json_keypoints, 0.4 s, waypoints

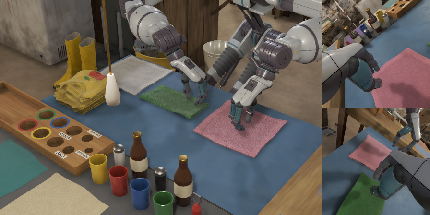R 664 402 858, 0 0 -100, -19 98 0, 26, tips 22 34 153, 29 80 154, 6 81 154. L 670 664 888, -2 0 -100, -100 -6 3, 26, tips 22 -34 153, 30 -80 154, 6 -81 154. Base. Camera 1669 1528 1805, -50 -67 -55, -79 61 -3
{"right": {"points": [663.8, 401.9, 977.8, 667.9, 379.1, 857.8, 659.2, 424.7, 857.8], "thumb": [21.9, 33.8, 152.8], "index": [29.4, 80.0, 154.3], "middle": [6.1, 81.4, 154.2]}, "left": {"points": [673.2, 665.0, 1007.5, 647.4, 663.2, 888.2, 693.1, 665.8, 887.0], "thumb": [21.9, -34.3, 152.7], "index": [29.7, -79.7, 154.3], "middle": [6.1, -81.1, 154.0]}, "base": [0.0, 0.0, 0.000]}

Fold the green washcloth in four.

{"right": {"points": [663.6, 401.4, 974.2, 667.9, 377.8, 854.1, 658.9, 425.3, 854.2], "thumb": [20.9, 33.2, 153.3], "index": [29.4, 82.0, 154.3], "middle": [6.1, 82.4, 154.2]}, "left": {"points": [672.9, 664.7, 1007.5, 646.0, 663.0, 888.2, 694.0, 665.8, 887.0], "thumb": [21.8, -33.7, 153.7], "index": [29.7, -82.4, 154.6], "middle": [6.1, -82.5, 153.8]}}
